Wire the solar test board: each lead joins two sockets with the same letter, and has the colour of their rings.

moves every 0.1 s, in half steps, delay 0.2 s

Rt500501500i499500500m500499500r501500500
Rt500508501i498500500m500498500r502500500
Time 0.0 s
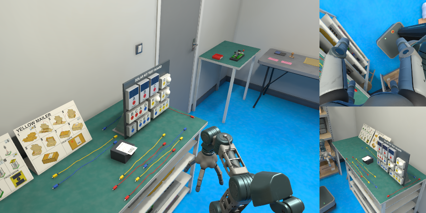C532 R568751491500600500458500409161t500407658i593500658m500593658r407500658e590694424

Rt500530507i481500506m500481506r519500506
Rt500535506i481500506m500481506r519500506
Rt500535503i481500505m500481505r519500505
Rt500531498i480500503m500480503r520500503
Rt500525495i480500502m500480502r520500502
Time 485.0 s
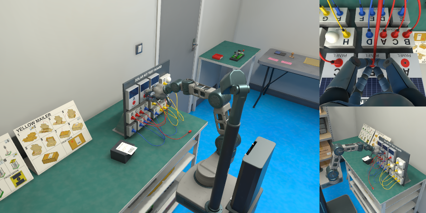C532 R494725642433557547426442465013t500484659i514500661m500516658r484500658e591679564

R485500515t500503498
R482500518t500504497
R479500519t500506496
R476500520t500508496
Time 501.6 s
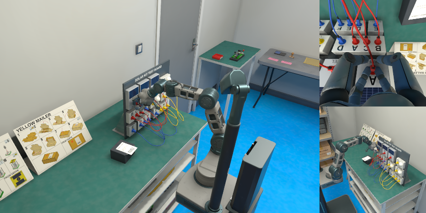C532 R476729621444573539417452471028t500472658i528500658m500518658r482500659e576680564

Rm500506500r495500500
Rm500508500r491500500
Rm500508500r492500500
Rm500510501r490500501
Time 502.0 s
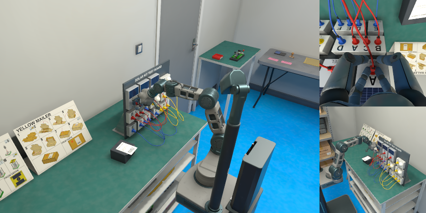C532 R475729621444573539417452471030t500472658i528500658m500520658r480500658e576680564

Rm500511503r489500503
Rm500511505
Rm500506504r495500504
Rm500503503r500500503
Rm500502503r503500502
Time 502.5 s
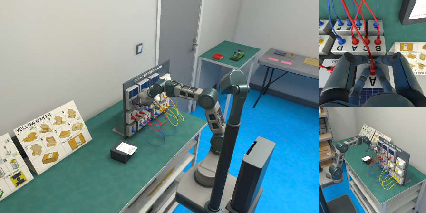C532 R475729621444573539417452471032t500472658i528500658m500522657r478500657e576680564

Rm500502503
hold
hold
R498496499506500511500m500504500r496500500
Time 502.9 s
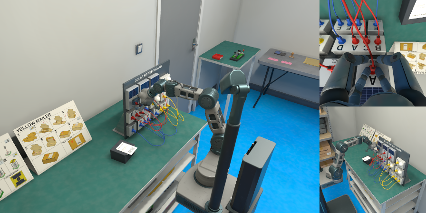C532 R475729621444573539417452471030t500472658i528500658m500521659r480500659e576680564

R504490495513500521500m500506499r494500499
R510484491517502527500m500508499r493500499
R515484489516502524500m500506500r494500500
R512492492511500515500m500500499r499500500
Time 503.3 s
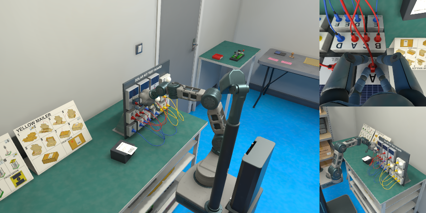C532 R476727621438565543422446468034t500472658i528500658m500524658r477500658e580679562

Rm500497500r502500500
R500500500
Rm500498500
hold
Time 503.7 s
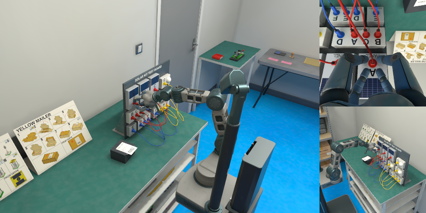C532 R477725620432556548427441465035t500472658i528500658m500525658r475500658e586678558

hold
Rt500511500i492500501m500491500r508500500
Rt500514500
Rt500512500i492500501
Rt500506499i492500500r503500499
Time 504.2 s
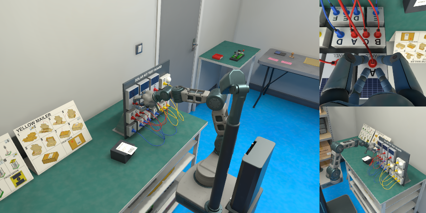C532 R477725620432556548427441465030t500474658i527500658m500523658r477500658e586678558

Rt500504499i492500500
Rt500504499i491500499
Rt500505498i491500498
Rt500505497i490500497
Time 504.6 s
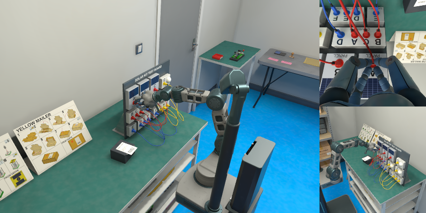C532 R477725620432556548427441465012t500485658i517500659m500516658r484500657e586678558

Rt500506497i488500496
Rt500506497
hold
hold
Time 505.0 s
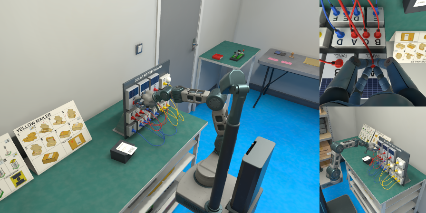C532 R478725619432556547427441465011t500486658i515500660m500516658r484500657e586678558

hold
R497502503
R496502505
R493500506
hold
R492500508
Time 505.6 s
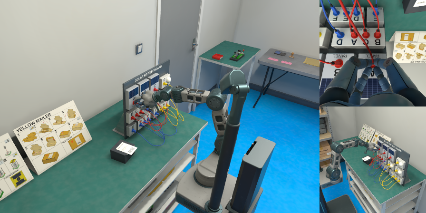C532 R477725619432556547427441465011t500486658i515500661m500516658r484500657e585678558

hold
hold
R490502509
R489504511
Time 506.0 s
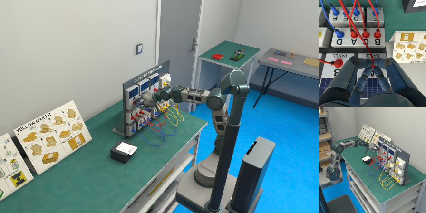C532 R477725619432557547427442465011t500486658i515500661m500516658r484500657e585678558

R486504512
R484502513
R482500512
R479502513t500499500
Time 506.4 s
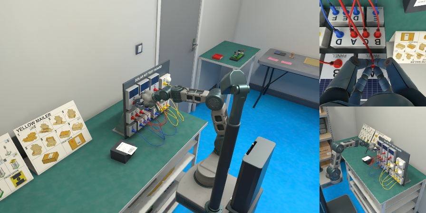C532 R477725620432557547427442465010t500486657i515500661m500516658r484500657e584678559

R479502513
Rt500501500
R481502514
R481502514503502503500t500504500
Rt500505500
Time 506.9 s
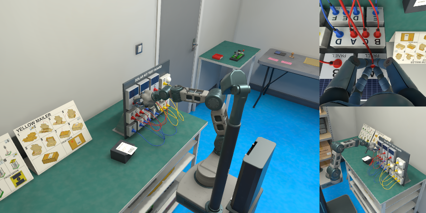C532 R476725620433557547426442465012t500485658i515500660m500516658r484500657e583678559

hold
hold
R479500515t500501498
R476500516t500501496
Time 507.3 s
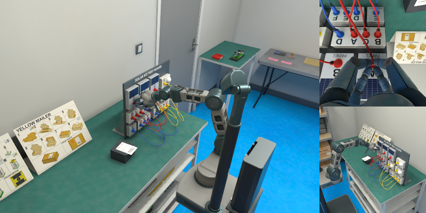C532 R476725620433557548426442465011t500486659i515500661m500516658r484500657e583678559

Rt500502495
R480500516t500505496
Rt500509497
Rt500513498
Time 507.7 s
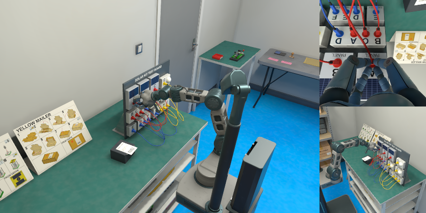C532 R475725620433557547426442465014t500482657i516500661m500516658r484500657e583678559

hold
hold
R487500510t500505499
R496500505t500507499
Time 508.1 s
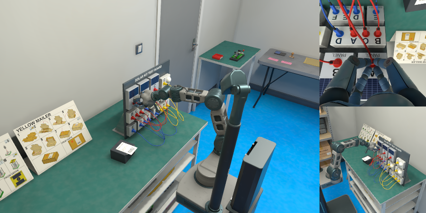C532 R476725620433557548426442466013t500484658i516500661m500516658r484500657e583678559

R502500501t500509497
R508500497t500512496
R506500496t500513493
R503500497t500513492
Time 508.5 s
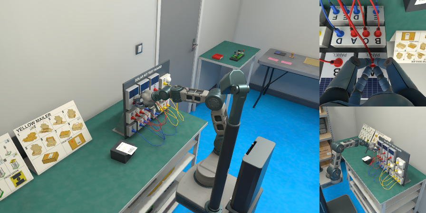C532 R476725620433556548426442466012t500484659i516500661m500516658r484500657e584678558

hold
hold
hold
Rt500488501i509500501m500508500r492500500
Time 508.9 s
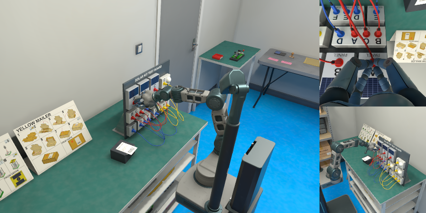C532 R477725620432556548427441465006t500490656i516500661m500516658r484500657e585678558

Rt500489498i508500500
Rt500489498i508500500m500508500r492500500
Rt500486499i508500499m500508499r491500500
Rt500491502i506500499m500508500
